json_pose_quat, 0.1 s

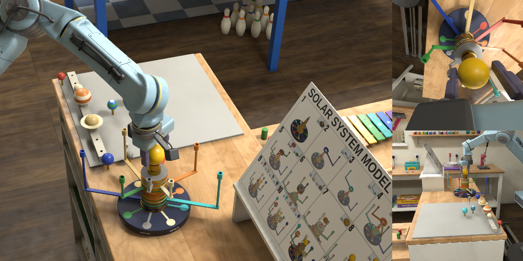R 557 -176 188, 1 0 -100, 84 54 1, 58. Base. Camera 239 -1226 1236, 29 70 -66, 94 -35 4
{"arm": {"position": [0.557, -0.176, 0.188], "rotation": [0.003, 0.482, 0.876, 0.002], "gripper": 0.058}, "base": [0.000, 0.000, 0.000]}

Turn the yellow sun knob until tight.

{"arm": {"position": [0.562, -0.185, 0.188], "rotation": [-0.002, 0.314, 0.949, 0.001]}}
